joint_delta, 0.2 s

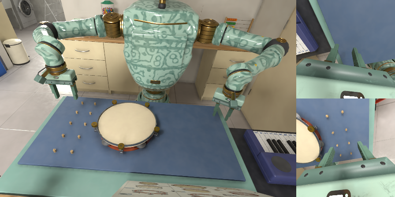R joints 84 75 -70 114 126 -116 76, 441 -384 162, 0 0 -100, 1 -100 0, 70. L joints 97 66 -95 120 114 -100 57, 434 297 109, 0 0 -100, -47 -88 0, 41. Torso joints 253. Base. Camera 974 -22 603, -78 -1 -62, -6 100 5

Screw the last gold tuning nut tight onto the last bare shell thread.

done
